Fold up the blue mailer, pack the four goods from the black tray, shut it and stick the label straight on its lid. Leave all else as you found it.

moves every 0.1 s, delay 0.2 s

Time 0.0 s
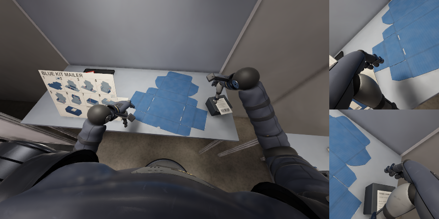C559 R568612346500600500517500599096t515488623i521606624m504606625r487607622l472604602e605606266 L453632323500600500483500401096t515512623i521394624m504394625r487393622l472396602e412623239

hold
Lm500502500
Li498500500m500519499r500511501l500502501
Li496500500m500544485r500542494l502524507
Li495500500m502555462r502563467l506554496
Lm502541456r503551448l507561468
Li498500500m502518469l505539455
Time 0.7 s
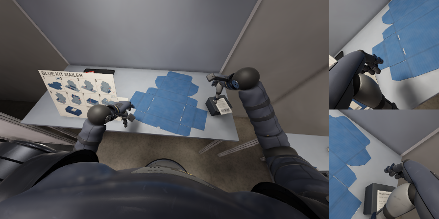C559 R568612346500600500517500599096t515488623i521606624m504606625r487607622l472604602e605606266 L453632323500600500483500401080t515512623i517394624m504439609r488437613l474423609e412623239

Ll501511465
Lm500501494l500499484
Lm500500495r500499495l500499494
Rm500498500 Ll501500497
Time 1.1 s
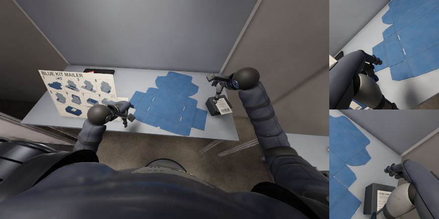C559 R568612346500600500517500599096t515488623i521606624m504606625r487607622l472604602e605606266 L453632323500600500483500401071t515512623i516395624m506457579r490461571l478462564e412623239

Ri498500500m500481499r500489501l500498501
Ri496500500m500456485r500458494l502476507
Ri495500500m502445462r502437467l506446496
Rm502459456r503449447l507439468
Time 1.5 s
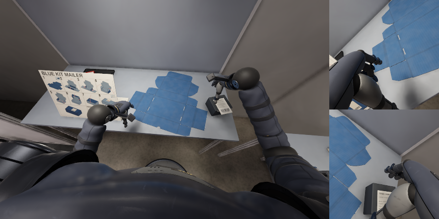C559 R568612346500600500517500599096t515488623i520606624m504594625r487599622l472602603e605606266 L453632323500600500483500401072t515512623i516394624m506457574r490460567l479461560e412623239

Ri498500500m502482469r502477457l505461455
Rl501488464
Rm500499494r500500496l500500486
Rt500501500i500499500m500500495r500501495l500501494 Lt500499500i500501500
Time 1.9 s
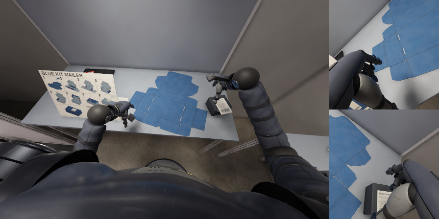C559 R568612346500600500517500599072t515488623i516605624m506544579r490540571l479538566e605606266 L453632323500600500483500401072t515512623i516394624m506457574r490460566l479461560e412623239

R497504496500495500500t500509501i500491501 L505502504500504500500t500491502i500509502
R491511489501487500500t500513501i500489501 L513504511500510500500t500488501i500512501
R488516485501483501500t500514499i499485495r500500499 L519505516500515500500t500486499i500515496
R487516484501481501500t500512493i500486489 L521506518500516500500t500489495i500512492
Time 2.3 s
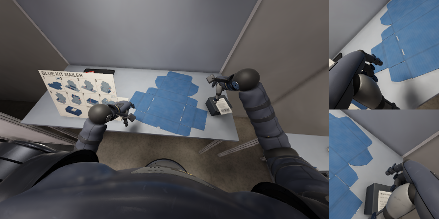C559 R567614345500600500511500599063t515493624i516599625m506544574r490541567l478539560e605606265 L455633324500600500479500402064t515507624i516400625m506457574r490460566l479461560e412623240

R488516484501481501500t500513486i501486483 L521507517500516500500t500489489i500513483
R488516484501481501500t501513490i500493497l501500499 L520507517500516499500t500489484i499504492
R487516484501482501500t501515497i501488498m500500498r500500497l501501498 L520506517500516499500t500495491i500504493
R487516484501482501500t500502494i500499496m501500500r500499500l500501500 L520506517501516500500t500497495
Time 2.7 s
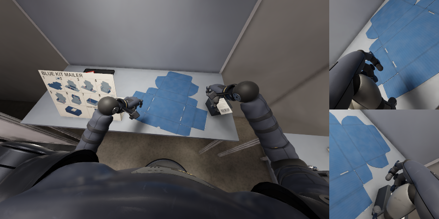C559 R562621338499600502483498599035t515512615i516579611m506544574r490540566l478539560e609607256 L464636331499600499456499410037t516490617i516420613m506457574r490460566l479461560e411623251

R487517485501481501500t500505496i501495496m500500499r500500499l500500499 L520506517501516500500t500496502i501507497m500500499r500500499l500500499
R488517485501481501500t501513493i502489495m500500497r500501498l500500498 L520506517500516499500t500498497i500501497m500500501
R488516484501481501500t499498502i500500498m500500501r500500501l501500500 L520506517500516499500t500495499i501504499m500500499r500500499
R488516484501482501500t500493498i499507498m500500502 L520507518500516500500t501489495i502508496m500500497r500500497l500500498
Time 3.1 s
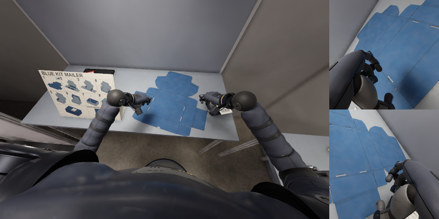C559 R556628331497600503456496590024t516520609i516574610m506544573r490540565l478539559e612607248 L473639339499600500435500424029t516485611i516424609m506456574r490460566l479461559e412623262

R487516485501482501500t500489499r500500502l500500502 L520507517500516500500t500501499i500498500m501500500r500500501l500500501
R487516485501481501500 L520506517501516499500m500500501r500500501l500500501
R487516484501481501500i500502500 L520506517501516499500m500500502
R488516484501482501500 L520506517500515500500t500503500
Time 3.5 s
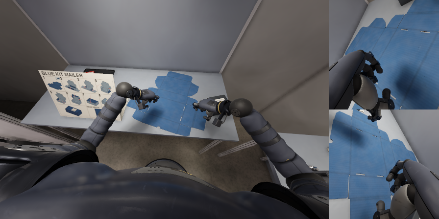C559 R550635324495600504433494574029t516517607i516577607m506544574r490540566l479539559e615606244 L481642346500600500419499442023t516480607i517426607m506457573r490460565l479461559e415621274

R488518484501481501500 L520510517500515500500
R487521484501481501500 L520515517500516500500
R487528484501483501500 L517524514500514500500
R488538484501485501500 L512534510500509500500
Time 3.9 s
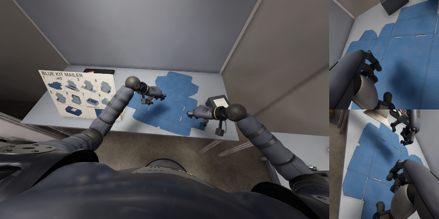C559 R545643317493600504415493551030t516516607i516578607m506544574r490540566l478539560e616605242 L490646354499600500407499463030t516484607i516422608m506457574r490460566l479461560e421618285

R491540487500490500500 L507536505500505499500
R495536492500496500500 L502530502
R498525496 L500520500
R499511498
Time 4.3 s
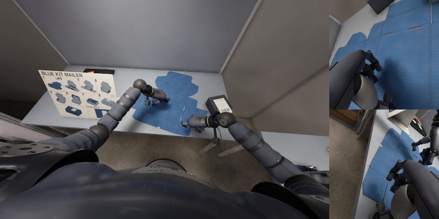C559 R540658311492600503407492535030t516516607i516578607m506544574r490540566l478539560e613608240 L495659358500600499403500475030t516484607i516422608m506457574r490460566l479461560e427618290

hold
hold
R500500500 L499501500
R499506501 L498507501
R497512503 L498512501
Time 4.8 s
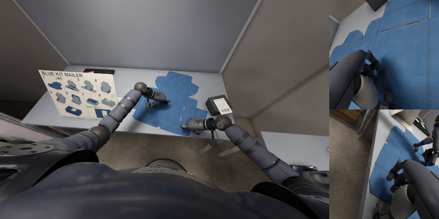C559 R539663311492600503407491535030t516516607i516578607m506544574r490540566l478539560e612610239 L495663358500600500403500475030t516484607i516422608m506457574r490460566l479461560e428619289

R497512502 L499512501
R498509501 L500510500
R499505500 L500506500
R500504500500499500500
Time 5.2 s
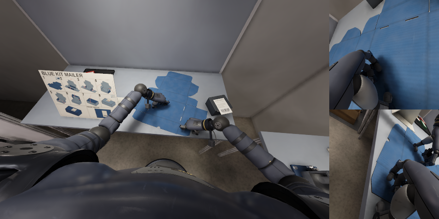C559 R539667311492600503407491535030t516516607i516578607m506544574r490540566l478539560e610611240 L494667358500600499403500475030t516484607i516422608m506457574r490460566l479461560e428619289

L500505500500500500500
Rt500499500
R500504500
R499504500
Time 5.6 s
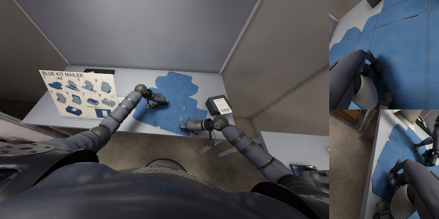C559 R539667312492600503406491534030t516516607i516578607m506544574r490540566l478539560e610611241 L494667359500600500403500474030t516484607i516422607m506457574r490460566l479461560e429619289

R495502502 Lt500501500
R491501504
R490500505 Li499500500
R491500504
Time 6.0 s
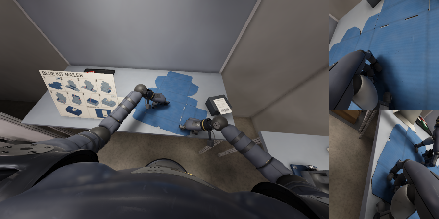C559 R537667313492600503406492534031t516515607i516578607m506544574r490540566l478539560e609612242 L494667359500600500403500474030t516484607i516422607m506457574r490460566l479461560e428619289

R495497502499500499500
R496494501499500497500
R496491502498500496500
R495489502498500495500
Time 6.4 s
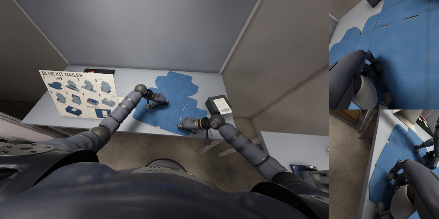C559 R535666313494600502406493534032t516514607i516578607m506544574r490540566l478539560e607613243 L494667359500600500403500474030t515484607i516422607m506457574r490460566l479461560e428619289

R494486503498500493500t500502500
R493485503497500492500t499502499 Lt501501500i499499500
R491485504497500492500
R489486505497500492500t499503499
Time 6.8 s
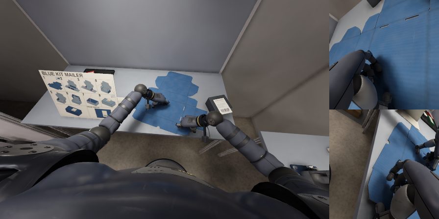C559 R534662313503600499406503534032t517514608i516578607m506544574r490540566l478539560e606613247 L494667359500600500403500474030t515484607i516422607m506457574r490460566l479461560e428619289

R487487505497500492500
R488490505498500494500
R497494502500500500500t498503498
R507497498502500506500 Lt502501501i499500501
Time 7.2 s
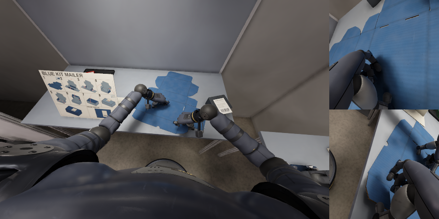C559 R530656315516599495407516534032t517514608i516578607m506544574r490540566l478539560e601613257 L494667359500600501403500474030t515484607i516421607m506457574r490460566l479461560e428619289

R514499496503500509500
R516500495503500510500t500499500
R515509495504500513500t501498501 Lt502501500
R512518496505499516500
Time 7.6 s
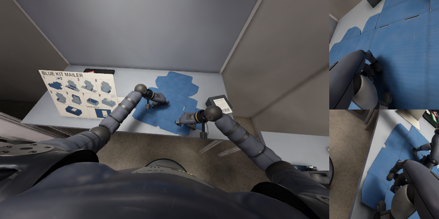C559 R533655314506600498406507534029t515517606i516578607m506544574r490540566l478539560e605612252 L494667359500600500403500474030t515485607i516422608m506457574r490460566l479461560e429619289

R506523498506500517500e505502471
R500521501506501516500e497506478
R491511504504500510500
R485499507502500504500
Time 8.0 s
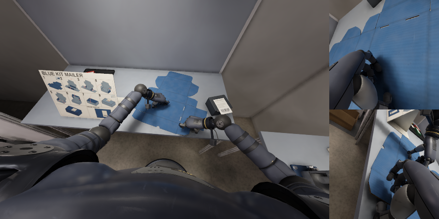C559 R536662312483598506408482534031t516516607i516578607m506544574r490540566l478539560e611611240 L494667359500600501403500474030t515485607i516422608m506457574r490460566l479461560e428619289

R483486507501500503500
R483477506501500504500 Lt503501500i500499500
R481476507502500506500
R477479509503500508500
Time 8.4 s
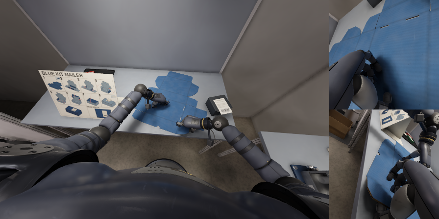C559 R530660315475596509410473533031t516515607i516578607m506544574r490540566l478539560e608613239 L494667359500600500403500474030t516485607i516422608m506457574r490460566l479461560e429619289

R475486510504500511500
R475493509504500512500
R481499507504500511500t500500499
R487502505504500510500
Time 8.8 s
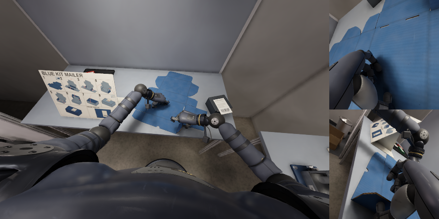C559 R519652319462591514414459531031t516515607i516578607m506544574r490540566l478539560e604616242 L494667359500600500403500474030t516485607i516421608m506457574r490460566l479461560e429619289

R490504504504500510500
R490505504503500510500
R489507504504500512500
R489510504505500513500 Li499500500
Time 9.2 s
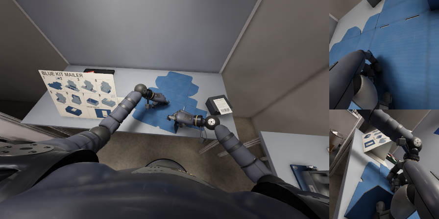C559 R512652321447582519423443528030t516516607i516578607m506544574r490540566l478539560e596621240 L494667359500600501403500474030t516485607i516421608m506457574r490460566l479461560e428619289

R490513504504500511500 Lt502501500
R491514504502500507500
R493513503501500503500
R495511502501500501500
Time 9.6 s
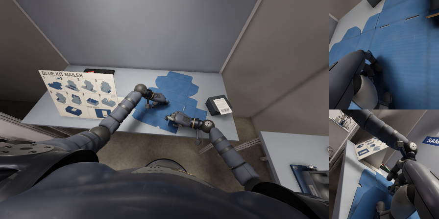C559 R508656323435572524432431525030t516516607i516578607m506544574r490540566l478539560e588625238 L494667359500600500403500474030t516485607i516421607m506457574r490460566l479461560e429619289

hold
R498505500t499499500
R500491500499500499500
R503475500498500496500
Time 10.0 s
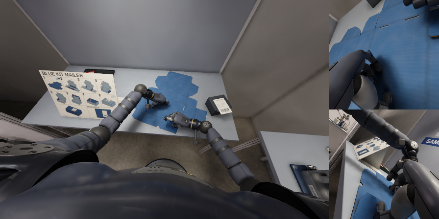C559 R507658324434571524433430524030t516516607i516578607m506544574r490540566l478539560e585626239 L494667359500600501403500474030t516485607i516421607m506457574r490460566l479461560e428619290

R511463501497500492500
R519462500496500489500
R528467502495500487500t501500500
R535474506494501485500 Li500501500
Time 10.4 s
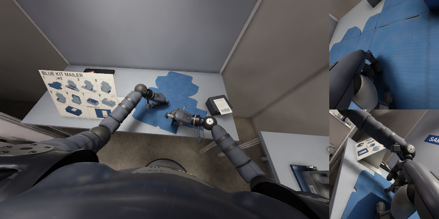C559 R510647323442578522426438527031t515515607i516578607m506544574r490540566l478539560e593623240 L494667359500600500403500474030t517484607i516421607m506457574r490460566l479461560e429619289

R538481515493504485500
R538488523493507487500
R536496531494510489500 Lt501501500
R534502537495512491500
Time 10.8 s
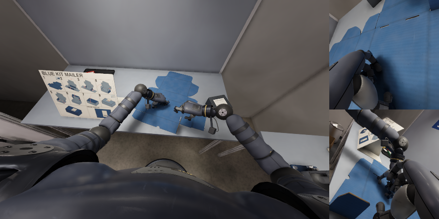C559 R526637327461591516416458535031t516515607i516578607m506544574r490540566l478539560e608612247 L494667359500600500403500474030t517484607i516422607m506457574r490460566l479461560e429619289

R532504540495512493500
R530505540496512494500 Lt500501501
R530506540496513493500
R530508539496513493500 Li499500501
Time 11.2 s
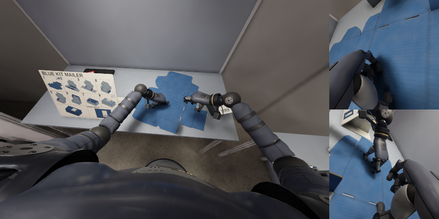C559 R543638345477596513420473554031t516515607i516578607m506544574r490540566l478539560e610606257 L494667359500600500403500474030t516484607i516422607m506457574r490460566l479461560e429619289

R528514539496513493500 Li500499500
R524522536496512493500
R518533528496510494500
R511541519497507496500
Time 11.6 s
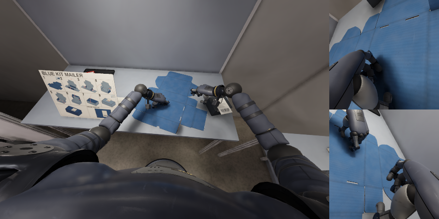C559 R555643359487599510429484568031t516515607i516578607m506544574r490540566l478539560e608605265 L494667359500600500403500474030t516485607i516422608m506457574r490460566l479461560e428619289

R505540512498505497500 Lt500501500
R502532507499504498500
R500518503
hold
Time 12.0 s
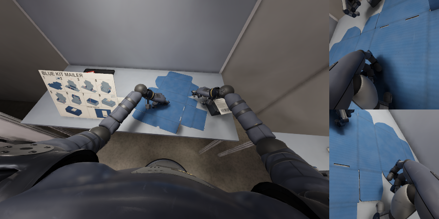C559 R559659367493600506436491576031t516515607i516578607m506544574r490540566l478539560e601606271 L494667359500600500403500474030t516484607i516421607m506457574r490460566l479461560e429619289

hold
hold
R498509500
R497517500500501500500
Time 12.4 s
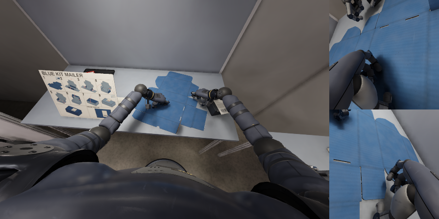C559 R559661367494600507436491577031t516515607i516578607m506544574r490540566l478539560e599607271 L494667359500600500403500474030t516484607i516421607m506457574r490460566l479461560e429619289

R497515500 Li500501500
R498509501
R496504502
R494502502
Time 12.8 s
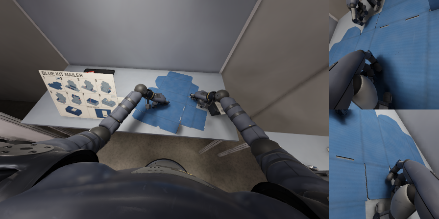C559 R559667367494600507437491577031t516515607i516578607m506544574r490540566l478539560e597609271 L494667359500600500403500474030t516484607i516422607m506457574r490460566l479461560e429619289

R493501503
R493500504
R494497503498500499500t500501500 Li500499500
R495494502497500497500
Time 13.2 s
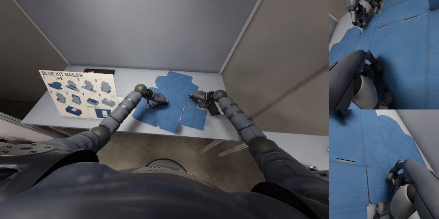C559 R556667368494600507437491577032t515514607i516578607m506544574r490540566l478539560e595609272 L494667359500600500403500474030t515485607i516422607m506457574r490460566l479461560e428619289

R495491502496500497500t502502499 Lt501501500
R495489502495500497500t503502499
R493487503495500496500 Lt502501500
R491486503494501495500t504502499
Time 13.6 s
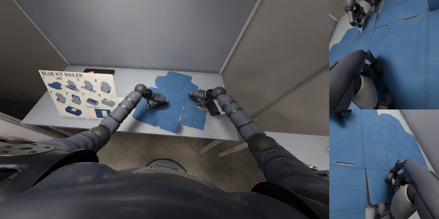C559 R556664368498600502437497577031t513515608i516578607m506544574r490540566l478539560e595608274 L494667359500600500403500474031t515485607i516421607m506457574r490460566l479461560e428619289

R489486504493501494500
R487487504493500494500
R485488505493500495500t505502499
R486490504494500496500
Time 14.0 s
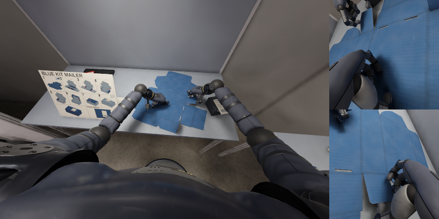C559 R553659369506600493437509577031t514515607i516578607m506544574r490540566l478539560e593604280 L494667359499600501403500474031t516485607i516421607m506457574r490460566l479461560e428619289

R495495501499500500500t505502499
R506499497505500504500
R513501494508500506500t502500499
R516501494508500507500t498498500
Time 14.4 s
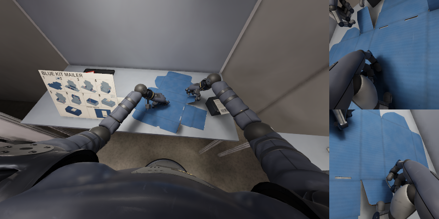C559 R551655369509599489437514577029t518517607i516578607m506544574r490540566l478539560e591601285 L494667359500600500403500474030t516485607i516421607m506457574r490460566l479461560e429619289

R514509495510500509500t497498501
R512518496513500511500
R506523497514500512500
R500522500513501511500
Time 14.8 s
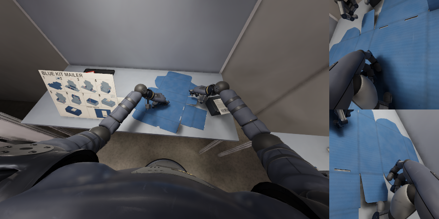C559 R556657367497600504437495577030t517516607i516578607m506544574r490540566l478539560e598605275 L494667359500600500403500474030t516485607i516421607m506457574r490460566l479461560e429619289

R491512504508501506500
R484499507504500502500
R483485507502500502500
R484477506503500503500
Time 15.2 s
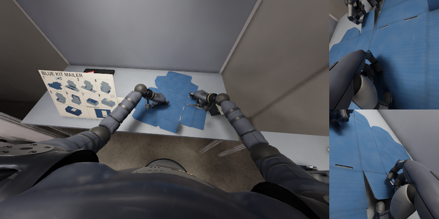C559 R554663368485597519439476575031t516515607i516578607m506544574r490540566l478539560e597612266 L494667359500600500403500474031t516485607i516421607m506457574r490460566l479461560e428619289

R481476507505500504500
R477481508507500505500e495501503
R474487509509500507500 Le503503496
R475493509510500509500t500500499
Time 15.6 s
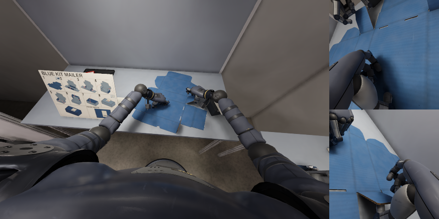C559 R546654372480595525440468574031t516515607i516578607m506544574r490540566l478539560e595612268 L494667359500600500403500474031t516485607i516421607m506457574r490460566l479461560e428619289

R480499507509500509500 Lt501500500
R487502505508500507500
R489504504508500506500
R489505503508500506500 Lt500501501
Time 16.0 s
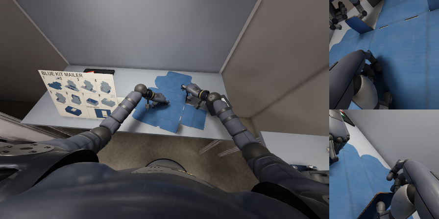C559 R536651375468586539446450567031t516516607i516578607m506544574r490540566l478539560e590615267 L494667359500600500403500474030t516484607i516421607m506457574r490460566l479461560e429619289

R488508503509500508500
R488511504511500509500
R489514504509500507500
R491515503506500504500
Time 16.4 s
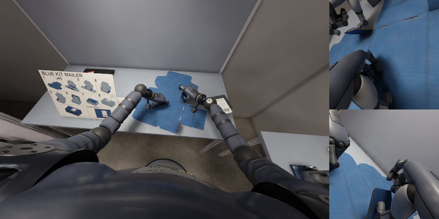C559 R531653377460578549451437560030t516516607i516578607m506544574r490540566l478539560e583619265 L494667359500600500403500474031t516485607i516421607m506457574r490460566l479461560e429619289

R494513503503500502500t501499500
R496511502
R497507502501500500500
R498505501500500500500
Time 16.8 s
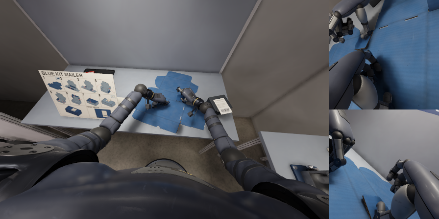C559 R528658379456571554455430555031t515516607i516578607m506544574r490540566l478539560e571622266 L494667359500600501403500474030t515485607i516421607m506457574r490460566l479461560e429619289

R501491501498500499500 Lt502500500
R504474501496500497500
R510462496494499495500
R516462489491497492500
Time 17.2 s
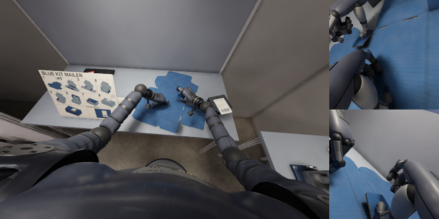C559 R528655378457574553453432557031t516515607i516578607m506544574r490540566l478539560e573622265 L494667359500600500403500474030t516484607i516421607m506457574r490460566l479461560e430619288

R522469483489495490500
R525477479488494490500 Lt500501500
R527486474488492490500 Li500501500
R527491470489490490500
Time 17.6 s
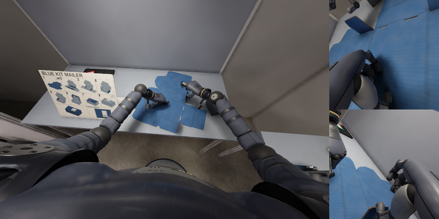C559 R536641372466585540442447563031t516515607i516578607m506544574r490540566l478539560e595613266 L494667359500600500403500474030t516484607i516421607m506457574r490460566l479461560e429619289

R526498466491488490500 Lt500501501
R525504463493486491500
R524508461494484492500
R523510460494484492500
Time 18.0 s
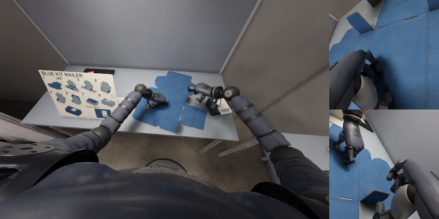C559 R548638357475594523426467559031t516515607i516578607m506544574r490540566l478539560e609604263 L494667359500600500403500474030t516484607i516422607m506457574r490460566l479461560e429619289

R523514461494485492500e519486485 Li500499500
R522519464494486492500
R520530472495489493500 Lt500501500
R516540481496493495500
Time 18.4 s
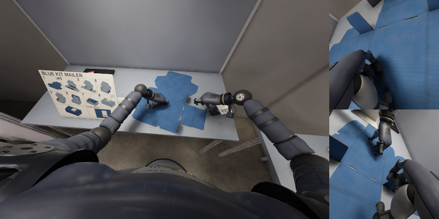C559 R559643340484598510411481543031t516515607i516578607m506544574r490540566l478539560e618598256 L494667359500600500403500474030t516484607i516422607m506457574r490460566l479461560e429619289

R511540490497497496500
R506532497498499497500 Lt500501501
R503517500499500498500
hold
